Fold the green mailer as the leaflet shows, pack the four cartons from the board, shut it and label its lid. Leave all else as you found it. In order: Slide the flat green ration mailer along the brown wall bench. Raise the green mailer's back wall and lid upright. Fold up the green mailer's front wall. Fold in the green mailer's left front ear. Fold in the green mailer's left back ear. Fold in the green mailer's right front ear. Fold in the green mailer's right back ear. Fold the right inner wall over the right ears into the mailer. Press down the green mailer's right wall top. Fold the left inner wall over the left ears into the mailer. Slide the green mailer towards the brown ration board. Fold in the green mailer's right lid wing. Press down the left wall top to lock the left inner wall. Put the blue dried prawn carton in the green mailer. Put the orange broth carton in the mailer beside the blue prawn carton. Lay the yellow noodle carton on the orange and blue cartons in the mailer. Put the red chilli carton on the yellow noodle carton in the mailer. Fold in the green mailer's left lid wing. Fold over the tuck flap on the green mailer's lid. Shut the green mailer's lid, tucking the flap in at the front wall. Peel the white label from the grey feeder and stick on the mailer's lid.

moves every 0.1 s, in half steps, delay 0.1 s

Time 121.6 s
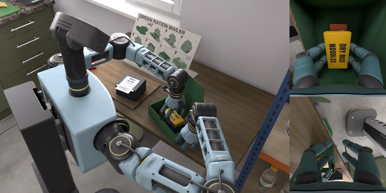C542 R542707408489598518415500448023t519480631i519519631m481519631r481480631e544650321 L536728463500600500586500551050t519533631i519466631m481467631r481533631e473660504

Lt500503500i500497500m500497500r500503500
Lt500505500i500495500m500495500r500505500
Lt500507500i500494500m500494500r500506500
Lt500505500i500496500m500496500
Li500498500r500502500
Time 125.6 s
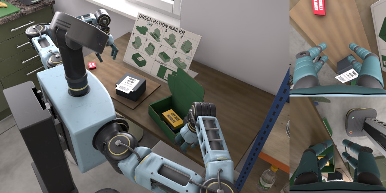C542 R542707408489598518415500448023t519480631i519519631m481519631r481480631e544650321 L447703553501600499594500534053t519535631i519466631m481466631r481535631e380656513

L391510592502508502500
L401524580502508502500
L418544568
L444578543502504502500
L469602523
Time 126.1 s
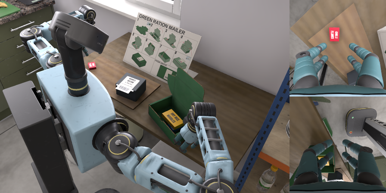C542 R542707408490598518415500448023t519480631i519519631m481519631r481480631e544650321 L427708569500600500595500530053t519535631i519466631m481466631r481535631e378657511

L487584508
L494550501
hold
hold
hold
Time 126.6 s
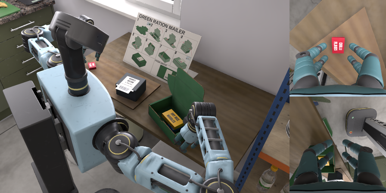C542 R542707408490598518415500448023t519480631i519519631m481519631r481480631e544650321 L425721571500600500596500529053t519535631i519466631m481466631r481535631e378657511

hold
hold
hold
L501498496
hold
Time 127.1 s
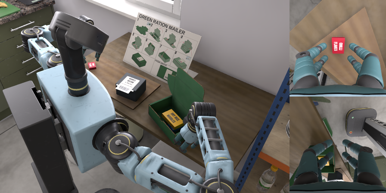C542 R542707408490598518415500448023t519480631i519519631m481519631r481480631e544650321 L425721571500600500596500529053t519535631i519466631m481466631r481535631e378657511

L501498496
hold
hold
L500522498t500502500i500498500m500498500r500502500
L502544498498500498500
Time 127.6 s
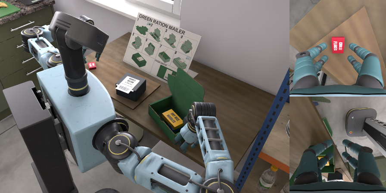C542 R542707408490598518415500448023t519480631i519519631m481519631r481480631e544650321 L425721571500600500596500529053t519535631i519466631m481466631r481535631e378657511

L502556498
L502554498
L500536498
L497518496
L499504496502500500500
